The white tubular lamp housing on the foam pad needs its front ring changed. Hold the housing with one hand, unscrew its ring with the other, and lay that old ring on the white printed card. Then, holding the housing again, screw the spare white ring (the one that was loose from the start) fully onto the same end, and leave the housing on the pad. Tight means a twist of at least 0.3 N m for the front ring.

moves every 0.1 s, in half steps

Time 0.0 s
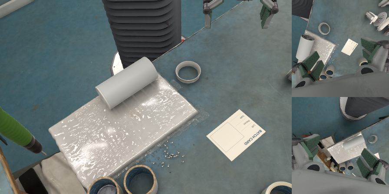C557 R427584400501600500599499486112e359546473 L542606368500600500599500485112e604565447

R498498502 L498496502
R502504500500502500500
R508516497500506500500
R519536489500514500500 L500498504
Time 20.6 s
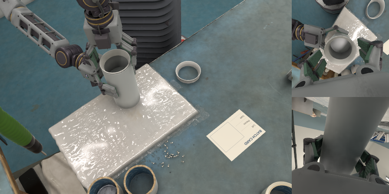C557 R463659368584500445555500584089e347632469 L463632370500600500600500492099e554574415

L502498504500586500500
L502498504500586500500
L502498502500584500500e494514496
L502496502500584500500
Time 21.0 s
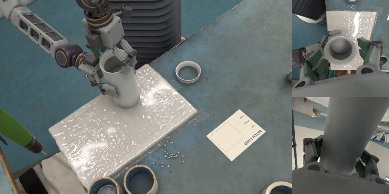C557 R463659368584500445555500584089e347632469 L463633370500600500577500436099e554576414

L502496502500584500500
L502498502500584502500e496512496
L502498502500584502500
L502496502500584500500
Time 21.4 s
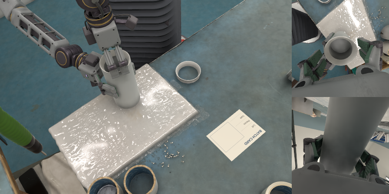C557 R463659368584500445555500584089e347632469 L463633370500600500526500403099e554578414

L500496502500586500500e492512495
L500498502500586500500
L502498504500584502500
L502498504500584502500e498510498
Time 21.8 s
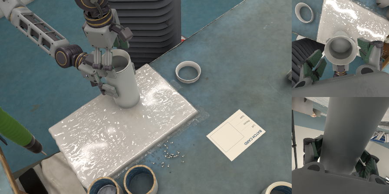C557 R463659368584500445555500584089e347632469 L463633370500600500466500406099e554580413

L502496502500584502500
L502498502498584500500
L502498502500584500500e494508498
L502498502500586500500
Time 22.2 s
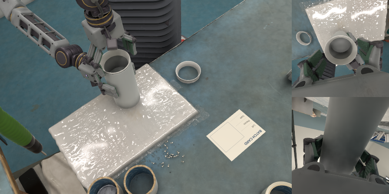C557 R463659368584500445555500584089e347632469 L463633370500600500423500437099e554582413

L502496502500586500500
L502496502500584500500e496510498
L502496502500584502500
L502496502500584502500
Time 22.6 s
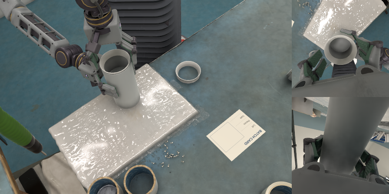C557 R463659368584500445555500584089e347632469 L463632370500600500400500501099e554583413

L502498502500584500500e494508498
L500498502500584500500
L500498502500584500500
L502498504500578502500e496506498
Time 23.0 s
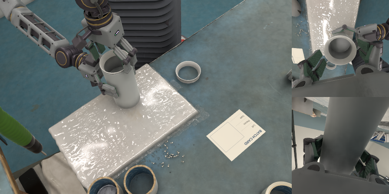C557 R463659368584500445555500584089e347632469 L463633370500600500419500558099e554585412

L502496502500548502500
hold
hold
L502498504500500500480
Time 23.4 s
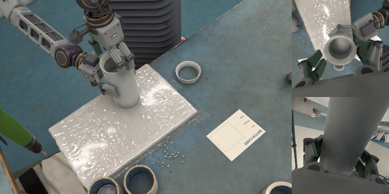C557 R463659368584500445555500584089e347632469 L463633370500600500433500574099e554585412

hold
hold
hold
L502496502500492500500
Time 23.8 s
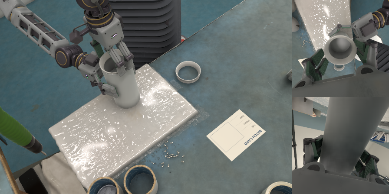C557 R463659368584500445555500584089e347632469 L463633370500600500433500574089e555585412

L502496502500462500500e496488502
L502496502500432500500
L502496502500418500500e494486502
L502498502500416500500
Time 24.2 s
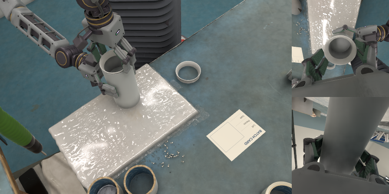C557 R463659368584500446554500584089e347632469 L463633370500600500409500542089e555582413

L502496502500416498500
L502496502500414498500
L502496502500414498500e494492502
L502496502500416500500
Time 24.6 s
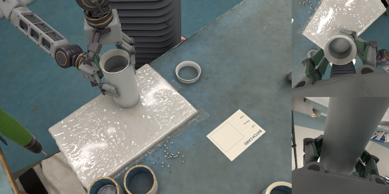C557 R463659368584500446554500584089e347632469 L463632370500600500402500482089e554581413

L502496502500416498500
L502496502500416498500e492490501
L502496502500414498500
L504496502500414498500
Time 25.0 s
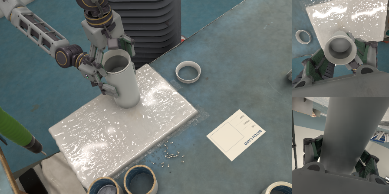C557 R463659368584500446554500584089e347632469 L463632370500600500430500429089e554579414

L504498502500416498500e494492502
L504496502500416498500
L502496502500416498500
L502496502500414498500e492492501
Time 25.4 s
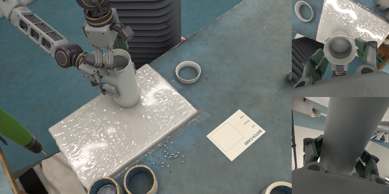C557 R463659368584500446554500584089e347632469 L463632370500600500476500403089e554577414

L504496504500414500500
L504496504502416500500e494490502
L504496504502416500500
L502496502502416498500
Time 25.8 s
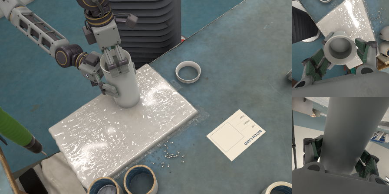C557 R463659368584501446554500584089e347632469 L463632370500600500536500407089e554574415

L502496504502416498500e490492501
L502496504502414500500
L502496504500414500500e494488504
L502496504500416500500
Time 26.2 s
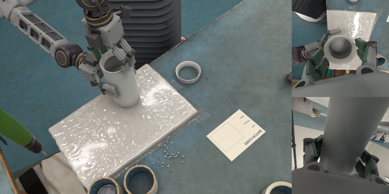C557 R463659368584500446554501584089e347632469 L463632370500600500587499451089e553572416

L502496504502414500500e494488504
L502496504502412500500
L502496504500412500500
L502496504500412500500e494486506
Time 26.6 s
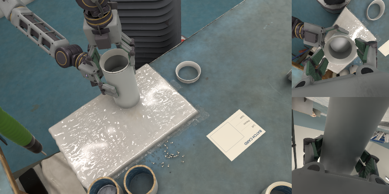C557 R463659368584500446554501584089e347632469 L463632370500600500600500504089e553569416

L502496504500412500500
L502496504500412500500
L502496504500410500500e492488503
L502496504500410500500
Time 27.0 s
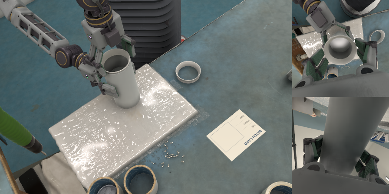C557 R463659368584500446554501584089e347632469 L463632370500600500573500569089e552566418

L502496504500412500500e490484505
L502496504500412500500
L502496502500412500500e485474511
L502496502500412500500
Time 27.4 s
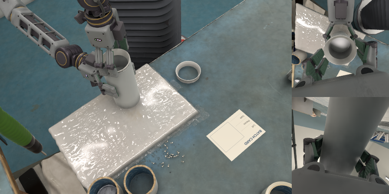C557 R463659368584500446554500584089e347632469 L463632370500600500517500598089e550561420

L502496502498424500500
L502496502498456500500
hold
hold
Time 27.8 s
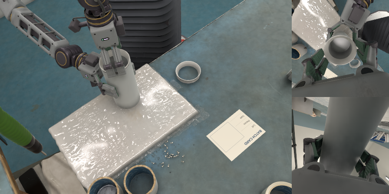C557 R463659368584500446554500584089e347632469 L463632370500600500482500598089e550559421

L502496502500500500510
Le492498501
hold
hold
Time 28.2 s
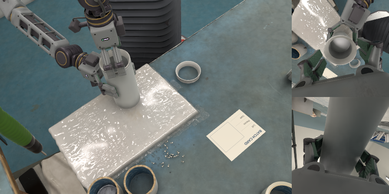C557 R463659368584500445555500584089e347632469 L463632370500600500482500598099e549558421

L502496502500502500500
L502496502500530500500
L502498502500564500500
L502498502500584500500e503524488
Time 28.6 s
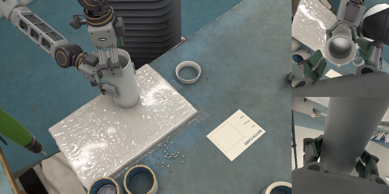C557 R463659368584500445555500584089e347632469 L463632370500600500504500600099e550560420

L502498502500588502500
L502498502500590502500e503520490
L502498504500590500500
L502496502498590500500
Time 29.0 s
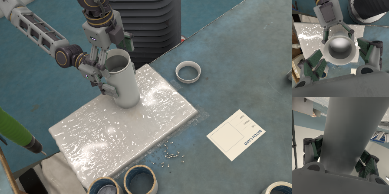C557 R463659368584500445555500584089e347632469 L463632370500600501563500577099e551563419

L502498502500588500500e501522492
L502498502500588500500
L502498504500586500500
L502498502500584500500e500516494
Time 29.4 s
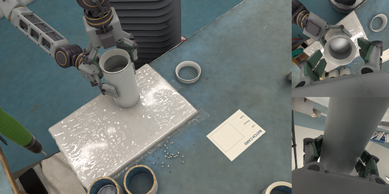C557 R463659368584500445555500584089e347632469 L463632370500600500597500525099e552567417

L502498502500584500500
L500498502500586502500
L502498502500586502500e499520492
L502496502500584500500
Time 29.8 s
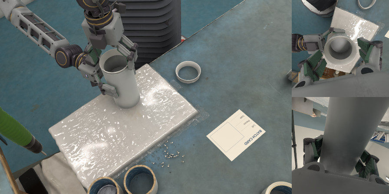C557 R463659368584500445555500584089e347632469 L463632370500600500596500471099e553570416

L502496502500584500500e496512496
L502498502500584500500
L502498502500584500500
L502498504500586500500e500516496
